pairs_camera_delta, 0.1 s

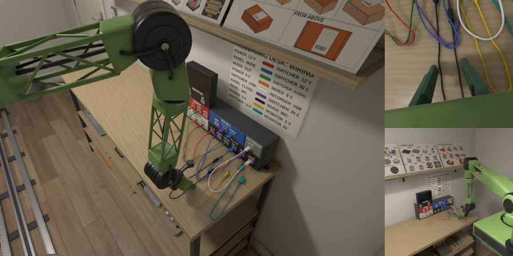R -15 235 1032, 38 35 85, 74 44 -51, 52. Base. Camera 1676, 1 -76 -65

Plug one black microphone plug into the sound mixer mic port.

position x=+1 y=+2 z=+3 grip=-40 | base forward=+0 left=+0 turn_left=+0.0
